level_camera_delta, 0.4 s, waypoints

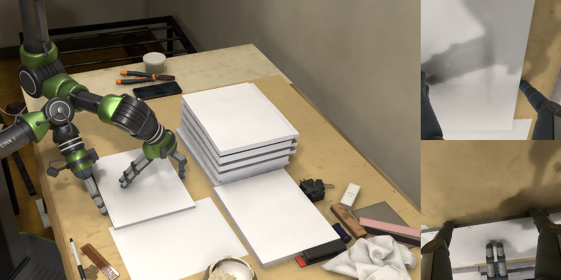R -258 977 1041, 28 95 12, -34 -2 94, 126, tips 0 -75 145, 12 74 147, -12 103 128. L -96 981 1100, 1 100 0, 94 -1 33, 126, tips 0 58 145, 12 -103 128, -12 -103 128. Camera 1754, 2 61 79, 100 -4 0

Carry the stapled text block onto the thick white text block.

R506500504t500500500i500500500m500500500 L492506498500501502500t500479502i500500500m500500500
